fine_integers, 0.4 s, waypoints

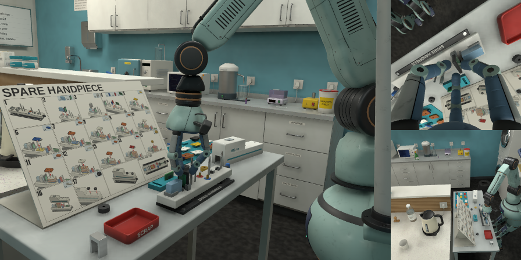R 318 235 82, -1 4 -100, 86 50 1, 20, tips 0 -18 147, 16 9 147, -16 9 147. Base. Camera -75 800 327, 53 -82 -22, -83 -55 4
31840,23549,8171,-15514,-27012,-483,2048,0,-1806,14696,1585,935,14650,-1565,940,14676,0,0,0

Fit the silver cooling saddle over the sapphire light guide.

31759,26848,11433,-15601,-26895,-781,3811,0,-2701,14696,2359,1348,14649,-2362,1339,14677,-1,1,0
